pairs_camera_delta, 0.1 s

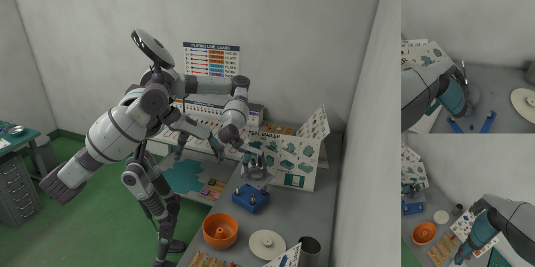R -9 80 960, 4 86 51, 99 2 -11, 119, tips 21 -14 152, 30 130 154, 6 130 155. L 287 205 1469, 13 99 11, -98 14 -13, 39, tips 21 -19 153, 22 -99 155, 8 -56 78. Base. Camera 1127, -3 -86 -51

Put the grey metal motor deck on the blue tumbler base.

R: position x=-1 y=+0 z=+0 rotation rx=-0.1 ry=+0.0 rz=+0.0 thumb thumb_x=+0 thumb_y=+0 thumb_z=+0 index index_x=+0 index_y=+0 index_z=+0 middle middle_x=+0 middle_y=+0 middle_z=+0 | L: position x=-17 y=+19 z=+18 rotation rx=+0.2 ry=+1.0 rz=+1.5 grip=-15 thumb thumb_x=+5 thumb_y=-38 thumb_z=-9 index index_x=+5 index_y=+37 index_z=-8 middle middle_x=+0 middle_y=+1 middle_z=+1 | base forward=+0 left=+0 turn_left=+0.0
